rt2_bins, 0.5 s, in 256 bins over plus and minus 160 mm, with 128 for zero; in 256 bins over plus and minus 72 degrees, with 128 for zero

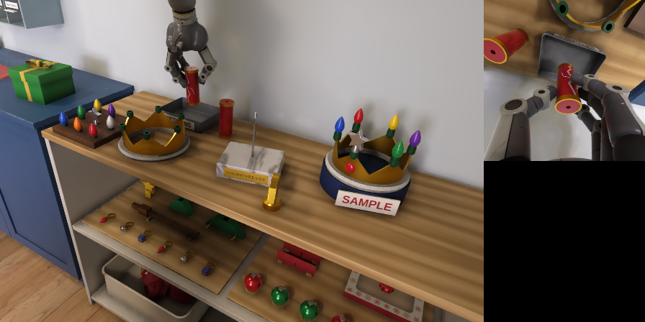R 866 136 948, 28 7 -96, -25 97 0, 36, tips 0 -26 175, 30 19 176, 0 34 179, -30 16 176. Camera 48 -467 1287, 76 39 -53, 49 -87 6

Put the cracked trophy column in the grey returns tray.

0 128 128 104 128 128 128 220 128 128 128 128 128 128 128 128 128 128 128 128
